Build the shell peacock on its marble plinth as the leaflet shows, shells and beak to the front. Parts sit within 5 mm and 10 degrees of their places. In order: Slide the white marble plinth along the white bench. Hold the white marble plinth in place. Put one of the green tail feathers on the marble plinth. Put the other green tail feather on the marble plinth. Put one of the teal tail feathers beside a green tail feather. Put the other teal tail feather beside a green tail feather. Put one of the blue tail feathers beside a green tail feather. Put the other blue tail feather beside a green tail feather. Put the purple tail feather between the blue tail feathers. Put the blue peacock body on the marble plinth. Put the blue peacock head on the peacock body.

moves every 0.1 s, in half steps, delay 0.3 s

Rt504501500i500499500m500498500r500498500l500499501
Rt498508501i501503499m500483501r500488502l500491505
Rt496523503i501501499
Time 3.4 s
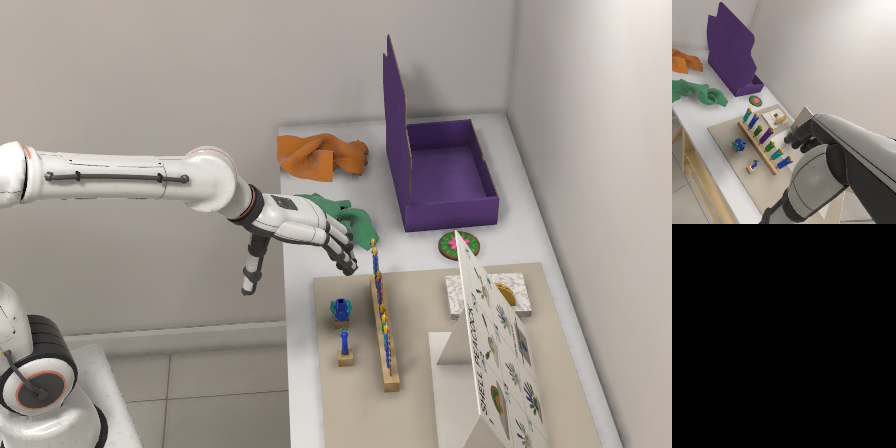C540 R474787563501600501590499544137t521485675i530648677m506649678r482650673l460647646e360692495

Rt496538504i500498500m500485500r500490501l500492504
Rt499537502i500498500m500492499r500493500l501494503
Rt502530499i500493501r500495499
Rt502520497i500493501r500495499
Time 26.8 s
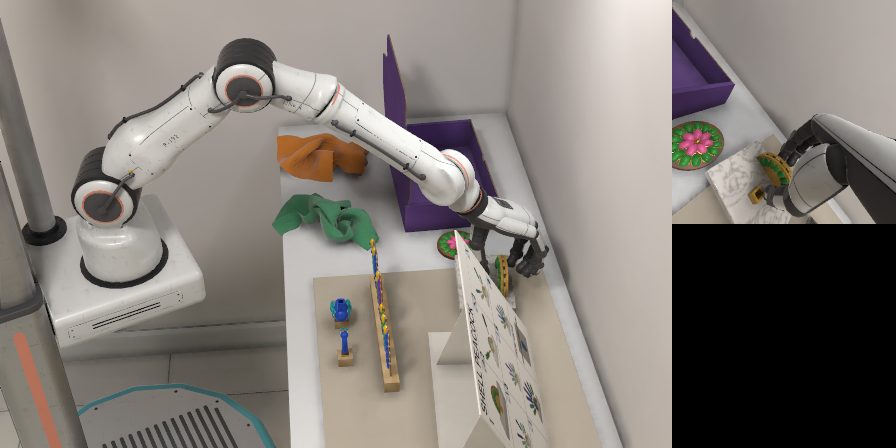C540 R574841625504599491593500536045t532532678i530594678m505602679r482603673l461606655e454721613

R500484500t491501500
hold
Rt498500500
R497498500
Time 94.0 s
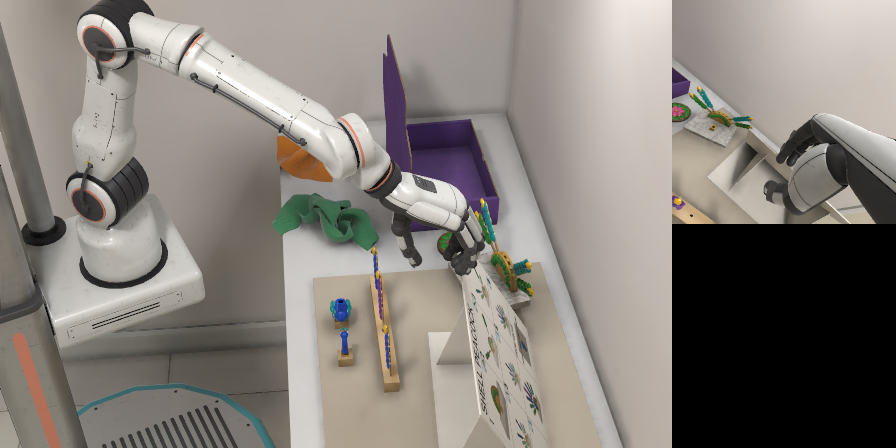C540 R529788564506600494599494512040t530537677i530594678m506602678r483603672l461606655e405693604

R451574488498504501500
R474560493498502501500
R489538499
R494514499
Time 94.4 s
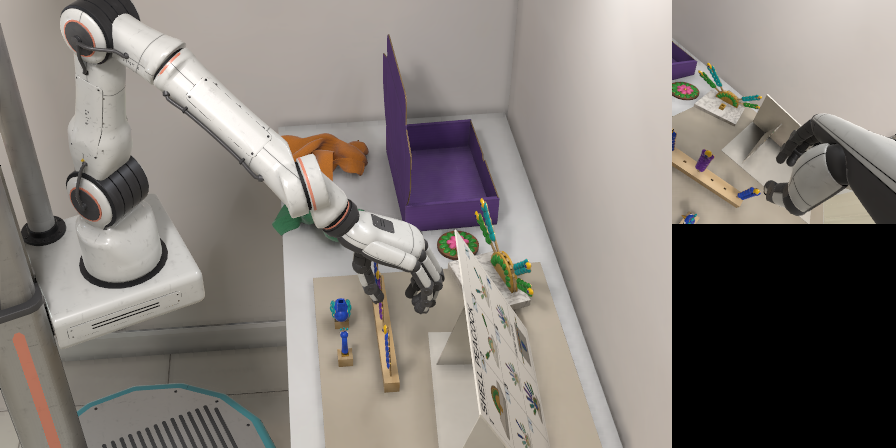C540 R515804559506600492600494508040t530537677i530594678m506602678r483603672l461606655e401692604

R497502500
hold
hold
hold
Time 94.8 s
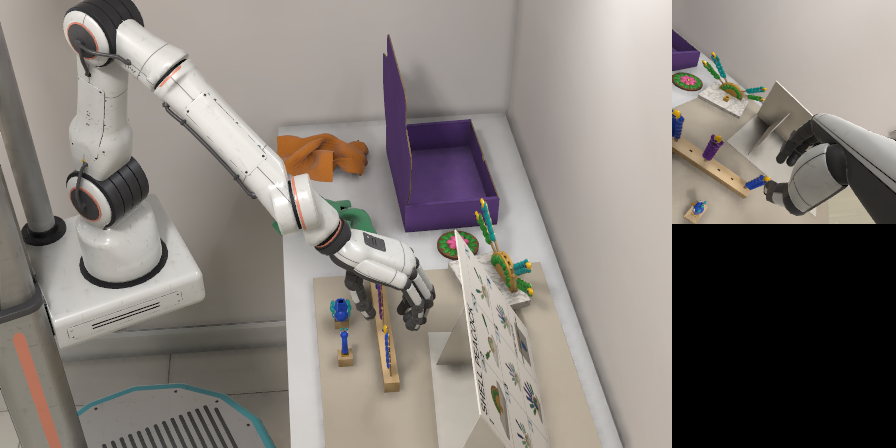C540 R513810559506600492600495507040t530537677i530594678m506602678r483603672l461606655e403692603

hold
hold
R500500500
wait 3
R500526500497502500500
R503550500
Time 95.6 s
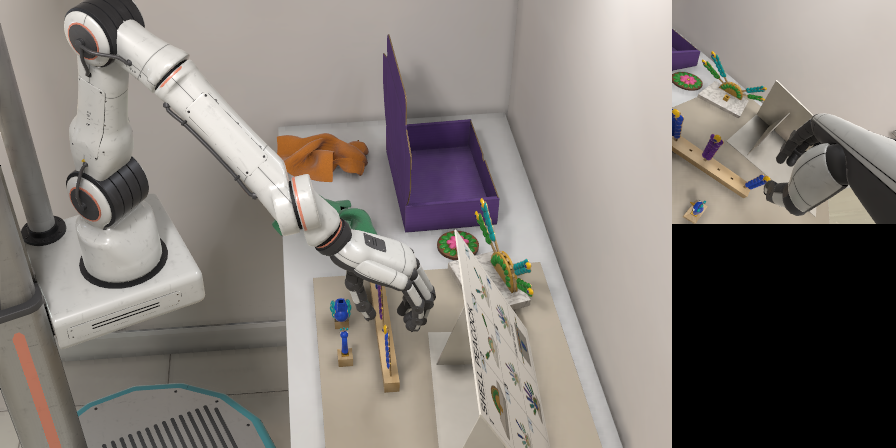C540 R514810558505600492600495507040t530537677i530594678m506602678r483603672l461606655e403692603

R501558502
R500546500499500498500
R500534500
R500520500
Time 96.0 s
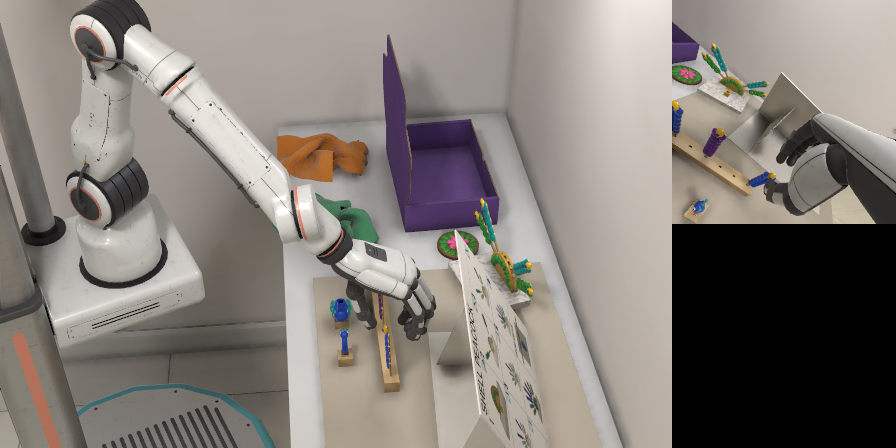C540 R514818558505599491600496506040t530537677i530594678m506602678r483603672l461606655e407694600

R500510500
R498506501
hold
hold
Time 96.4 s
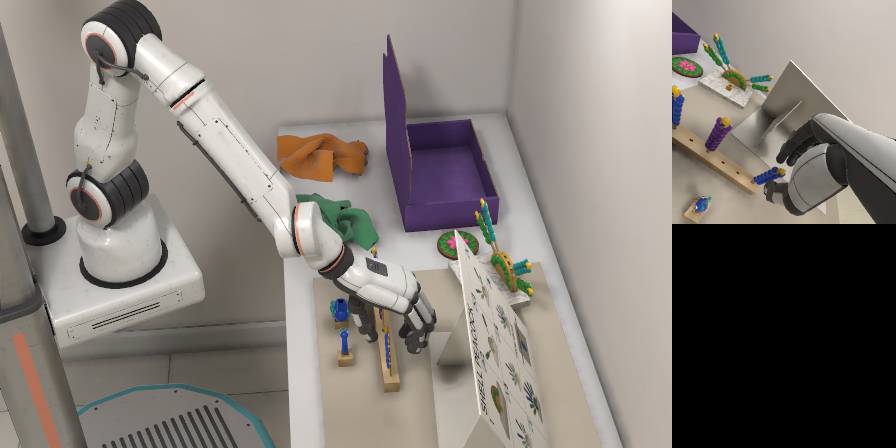C540 R514824558505599490600495506040t530537677i530594678m506602678r483603672l461606655e410695599

hold
Rt499515500i501493500
Ri500490499
Rt500516500i500489498
Ri499488497
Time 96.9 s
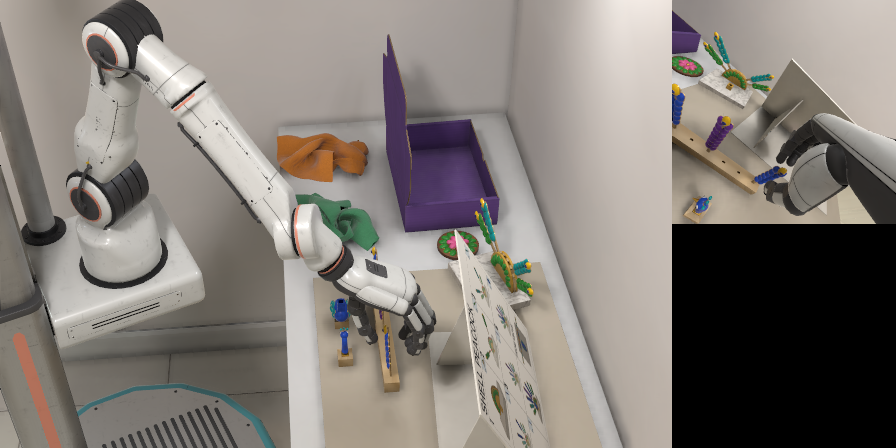C540 R514824558505599490600495506040t530537677i530594678m506602678r483603672l461606655e410695598

Ri499488497
Rt500502500i499489497
Rt500507498i499489496
Rt500512496i499487495
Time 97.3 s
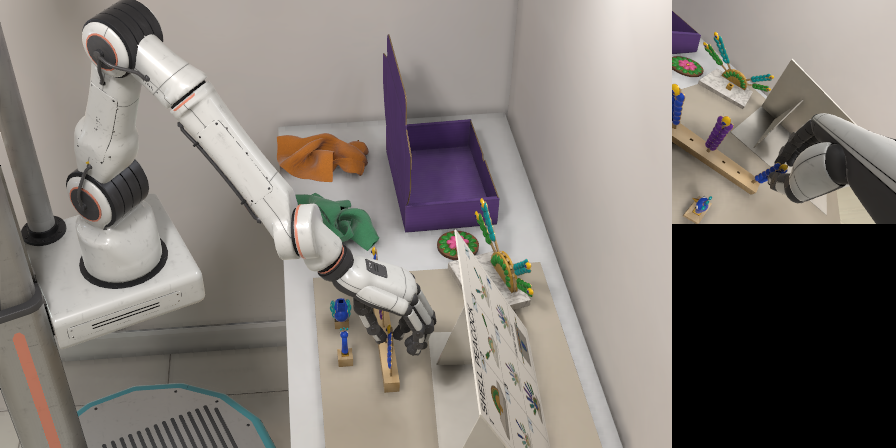C540 R514824558505599490600495506018t529553677i530581676m506602678r483603672l461606655e410695598

Ri499486494
Rt500515495
Rt502517494i499485493
hold
